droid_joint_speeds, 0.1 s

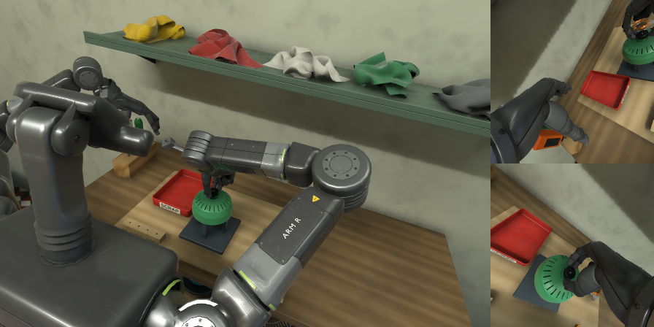R joints 130 25 -103 118 79 -80 97, 449 -36 181, 0 0 -100, 100 -5 0, 29, tips 15 25 124, 24 69 125, 6 69 125, -10 41 64, -22 39 58. L joints 103 61 -63 103 94 -83 9, 498 257 255, 0 0 -100, -82 57 0, 96, tips 15 12 123, 21 -106 124, 4 -106 125, -13 -107 122, -28 -104 102. Torso joints 201. Base. Camera -126 -300 711, 79 24 -56, 36 -93 11

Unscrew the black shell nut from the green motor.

[-0.02, -0.61, -0.05, -0.61, 0.60, -0.90, 1.48, 0.78, 0.000, 0.015, 0.000, 0.000, -0.015, 0.000, 0.000, -0.015, 0.000, 0.000, -0.006, 0.009, 0.000, 0.000, 0.000, 0.00, -0.01, 0.00, 0.00, 0.00, 0.00, 0.01, 0.00, 0.000, 0.000, 0.000, 0.000, 0.000, 0.000, 0.000, 0.000, 0.000, 0.000, 0.000, 0.000, 0.000, 0.000, 0.000, 0.000, 0.000, 0.000, 0.00]
